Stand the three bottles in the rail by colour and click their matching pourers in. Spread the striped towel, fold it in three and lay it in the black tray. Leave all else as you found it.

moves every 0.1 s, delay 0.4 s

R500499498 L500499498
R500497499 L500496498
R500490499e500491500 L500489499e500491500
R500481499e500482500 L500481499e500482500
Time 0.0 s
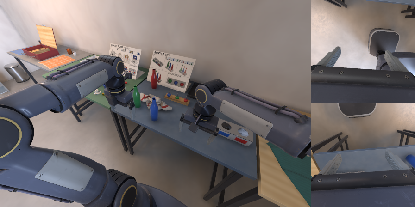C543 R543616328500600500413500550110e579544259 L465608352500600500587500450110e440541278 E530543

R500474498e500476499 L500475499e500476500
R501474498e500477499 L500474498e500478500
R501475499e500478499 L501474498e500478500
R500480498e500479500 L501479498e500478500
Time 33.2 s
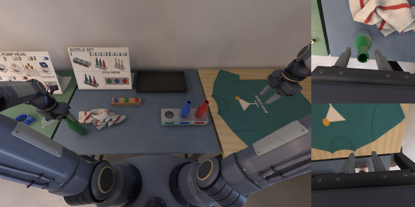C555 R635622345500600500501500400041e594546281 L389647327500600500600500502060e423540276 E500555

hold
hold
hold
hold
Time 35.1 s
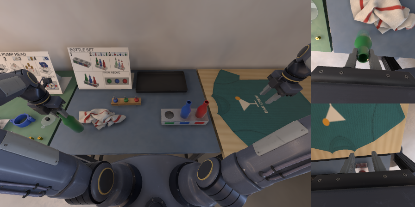C555 R635622345500600500501500400041e594545281 L389633327500600500600500502027e423538268 E500555

L559500509
L558500508
L558500508
L557500508
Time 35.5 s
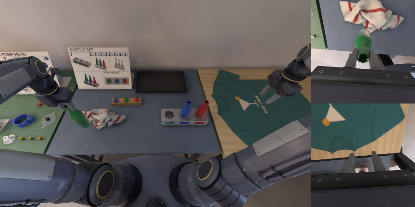C555 R635622345500600500501500400041e594546281 L407625330499600500600501502027e424537259 E500555

L557500509
L557500509
L557500508
L557499508e519497523
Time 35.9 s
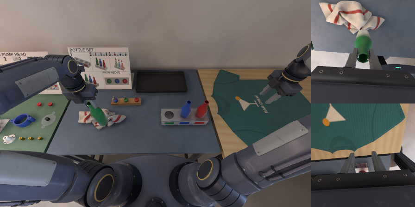C555 R635622345500600500501500400041e594546281 L430625334499600500600501502027e424537261 E500555

L557499508e523498524
L557499509e525499525
L555500509e526501525
L557500509
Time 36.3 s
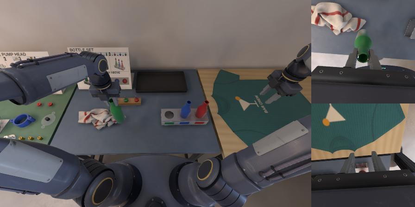C555 R635622345500600500501500400041e594546281 L454625338499600499600501502027e428536269 E500555

L556500508
L556500508
L556500508
L556499508
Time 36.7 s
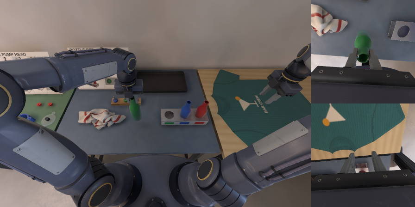C555 R635622345500600500501500400041e593545281 L478626342499600499600501502027e438536280 E500555

L556499508
L555500508
L542505506
L530509504
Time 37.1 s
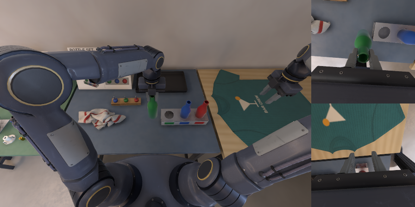C555 R634622345500600500501500400041e593545281 L498626345499600499600501502027e452538290 E500555

L514507502
hold
hold
hold
